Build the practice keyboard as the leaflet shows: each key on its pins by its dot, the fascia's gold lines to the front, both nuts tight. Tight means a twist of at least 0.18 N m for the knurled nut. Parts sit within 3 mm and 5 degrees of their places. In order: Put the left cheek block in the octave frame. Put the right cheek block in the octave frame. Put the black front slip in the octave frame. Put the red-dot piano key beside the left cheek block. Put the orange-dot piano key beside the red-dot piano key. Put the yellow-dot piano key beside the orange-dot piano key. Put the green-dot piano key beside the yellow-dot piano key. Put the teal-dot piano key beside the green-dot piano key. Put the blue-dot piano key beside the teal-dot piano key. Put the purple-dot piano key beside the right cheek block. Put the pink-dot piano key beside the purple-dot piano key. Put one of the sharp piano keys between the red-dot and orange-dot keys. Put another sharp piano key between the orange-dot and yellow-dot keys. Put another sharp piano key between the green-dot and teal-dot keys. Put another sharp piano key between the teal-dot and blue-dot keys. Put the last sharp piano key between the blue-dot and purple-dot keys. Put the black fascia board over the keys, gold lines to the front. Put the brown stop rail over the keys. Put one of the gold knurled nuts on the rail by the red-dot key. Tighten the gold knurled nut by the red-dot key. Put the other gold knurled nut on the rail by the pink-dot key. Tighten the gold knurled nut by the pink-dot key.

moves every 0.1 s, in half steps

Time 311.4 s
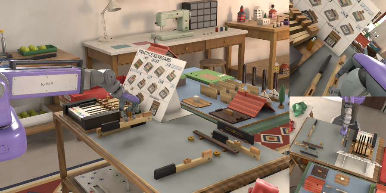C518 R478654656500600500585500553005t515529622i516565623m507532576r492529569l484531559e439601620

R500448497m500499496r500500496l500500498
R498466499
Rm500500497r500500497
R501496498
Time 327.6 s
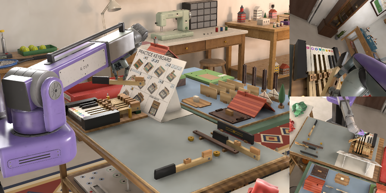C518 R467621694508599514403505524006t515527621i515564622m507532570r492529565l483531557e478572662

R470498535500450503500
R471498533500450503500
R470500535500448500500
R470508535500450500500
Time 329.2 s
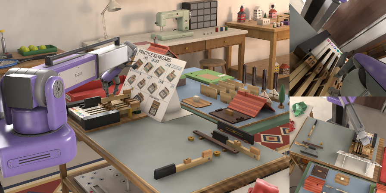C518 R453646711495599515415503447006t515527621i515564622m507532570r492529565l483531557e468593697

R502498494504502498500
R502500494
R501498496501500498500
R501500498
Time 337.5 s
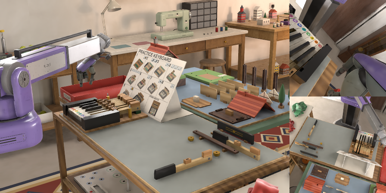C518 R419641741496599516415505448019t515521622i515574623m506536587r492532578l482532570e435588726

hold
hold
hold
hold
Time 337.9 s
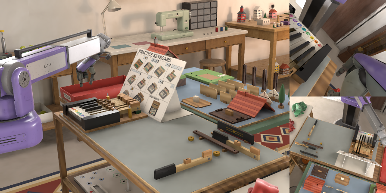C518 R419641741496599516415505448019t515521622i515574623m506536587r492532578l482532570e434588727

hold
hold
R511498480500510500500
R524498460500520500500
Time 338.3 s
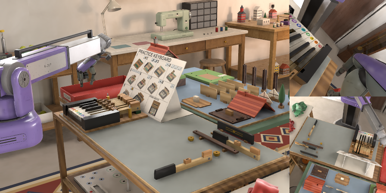C518 R421641739497599516412505452019t515521622i515574623m506536587r492532578l482532570e435588725

R541498433497532500500
R553500414497544500500
R563500399497552500500
R565500393497554500500
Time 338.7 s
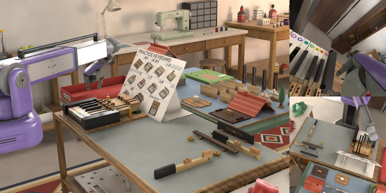C518 R433641720502599515402504483019t515521622i515574623m506536587r492532578l482532570e446589703

R568500393497556500500
R568500393497556500500
R569500391497556500500
R569500391497556500500
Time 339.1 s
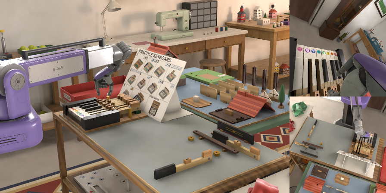C518 R448642697506599511403503525019t515521622i515574623m506536587r492532578l482532570e456589672

R568500393496554502500
R569500391496554502500
R569500391497556500500
R569500391497556500500
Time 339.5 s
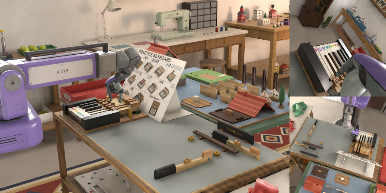C518 R463642674508599506422502562019t515521622i515574623m506536587r492532578l482532570e463590644

R568500393496556502500
R571500393496556502500
R569500394499554502500
R571500393499556502500
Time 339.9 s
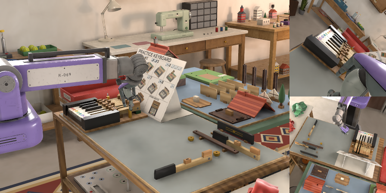C518 R478642652507600502454501589019t515521622i515574623m506536587r492532578l482532570e468590619

R572500391497556500500
R571502393497554500500
R569502394499554502500
R569500394499556502500
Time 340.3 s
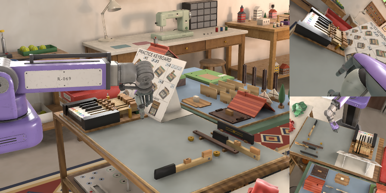C518 R491643631505600500488501599019t515521622i515574623m506536587r492532578l482532570e472591597

R571500393499556502500
R572502391499556502500
R571502393499556502500
R571500393499556502500
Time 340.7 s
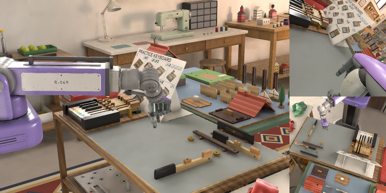C518 R508643606502600499535500594019t515521622i515574623m506536587r492532578l482532570e475591579

R571500393500556500500
R572502391500556500500
R571504393500554500500
R569510399500554500500
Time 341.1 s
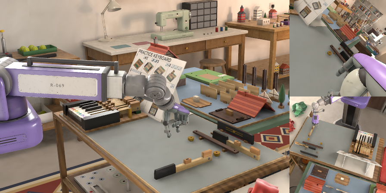C518 R521644585500600500566500575019t515521622i515574623m506536587r492532578l482532570e481592564

R560524412500548500500
R549538429498538499500
R529546457498522499500
R512546482
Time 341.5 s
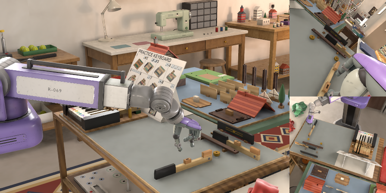C518 R531652570500600501584500554019t515521622i515574623m506536587r492532578l482532570e485598555

R503528497497502500500
hold
R500500503498500499500
hold
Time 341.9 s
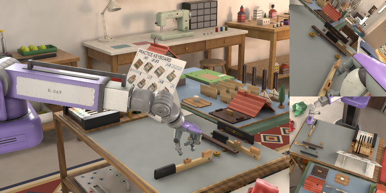C518 R532655570500600500585500553019t515521622i515574623m506536587r492532578l482532570e486601555

hold
hold
R498498499
hold
R497500500
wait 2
R500498500
hold
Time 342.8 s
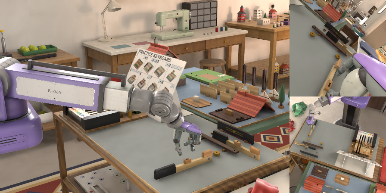C518 R531655570500600500585500553019t515521622i515574623m506536587r492532578l482532570e485601555

R500508500
R500524500
R502536501
R502540501
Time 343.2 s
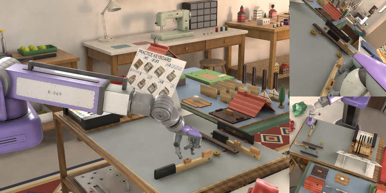C518 R532660570500600500585500553019t515521622i515574623m506536587r492532578l482532570e486605555

R500532500
R500514500
hold
hold
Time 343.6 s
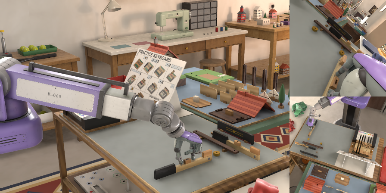C518 R532664570500600500585500553019t515521622i515574623m506536587r492532578l482532570e486608555

Rt500503500i500491499
Rt500505500i501490499
hold
Rt500504500i500497500
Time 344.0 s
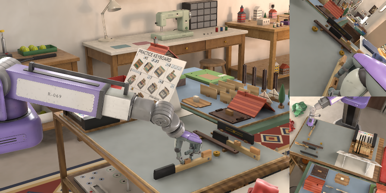C518 R532664570500600500585500553011t515525622i516565622m506536587r492532578l482532570e486608555

Rt500504500
Rt500501500i500502500
Rt500505498i500497499m500499498r500499498l500500499
Rt500509497i501492498m500498496r500499496l501499496
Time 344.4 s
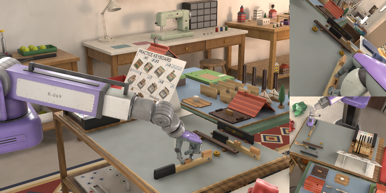C518 R532664570500600500585500553008t515527621i515565623m506536586r492531578l482532570e486608555

Rt501511497i501490498m500498496
Rm500498496r500499496l502499496
R498490499m500498496r500499496l502500496
R498474499t501510497i502490498m500498496r500499496l501500496
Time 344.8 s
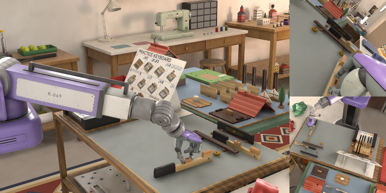C518 R532663570500600500585500553006t515528621i515565622m506533581r492530573l484531564e486608555

R500456500i502489498m500499496r500499496l501499496
R500442500m500499496r500499496l500499496
R500442500m501499496r500499496l500500496
R498450499m501499496r500499496
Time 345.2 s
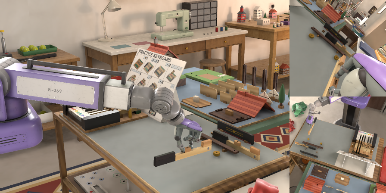C518 R532651570500600500585500553005t515528621i516564623m507532576r492529569l483531559e486599556

R498466499i501490498m500499496r500499496
Rt501511497m500500496r500500496l500500499
R500494500
hold
